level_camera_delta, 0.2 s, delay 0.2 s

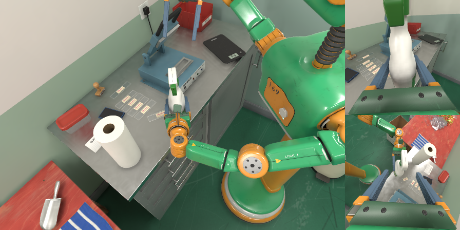R -23 359 563, -21 80 -57, -98 -19 9, 79. L -57 588 491, -5 25 97, 100 -1 5, 60. Camera 746, -10 81 58, 99 12 0

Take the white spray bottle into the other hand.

R502499501500500500500 L501498500500500500490
